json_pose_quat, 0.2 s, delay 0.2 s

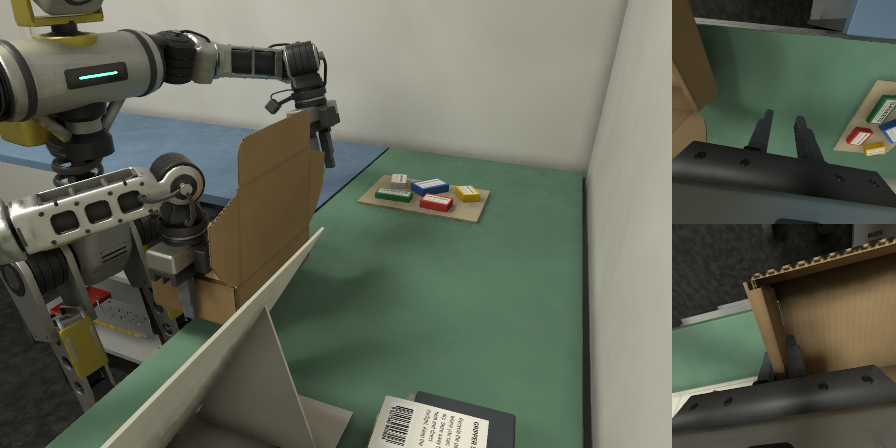R 423 -117 61, -1 0 -100, -15 99 0, 9. L 403 272 172, 24 0 -97, 0 100 0, 30. Base. Camera 943 -540 511, -48 76 -44, 85 53 0
{"right": {"position": [0.423, -0.117, 0.061], "rotation": [0.003, 0.073, -0.997, -0.002], "gripper": 0.009}, "left": {"position": [0.403, 0.272, 0.172], "rotation": [0.122, -0.001, 0.993, 0.000], "gripper": 0.030}, "base": [0.000, 0.000, 0.000]}

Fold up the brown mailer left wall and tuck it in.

{"right": {"rotation": [0.003, 0.073, -0.997, -0.003], "gripper": 0.000}, "left": {"rotation": [0.121, -0.001, 0.993, 0.001]}, "base": [0.025, 0.000, 0.000]}
